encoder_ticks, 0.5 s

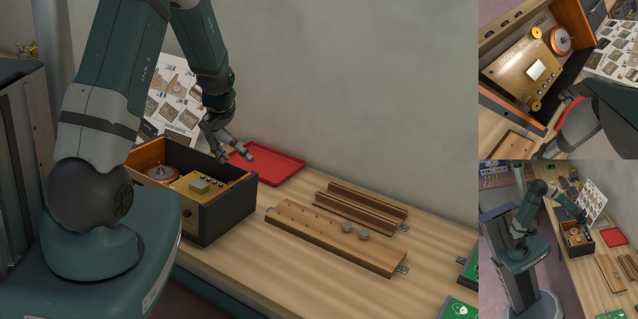R joints -78 27 115 14 -71, 189 497 159, 59 4 -81, -64 63 -44, 96, tips 15 -12 123, 21 105 124, 4 106 125. Torso joints 649. Base. Camera 334 -535 722, -11 87 -48, 99 16 5
1155,2356,3351,2203,1243,96,15,-12,123,21,105,124,4,106,125,649,0,0,2048

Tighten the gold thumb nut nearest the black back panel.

1152,2422,3185,2548,738,96,15,-12,123,22,105,124,4,106,125,649,0,0,2048
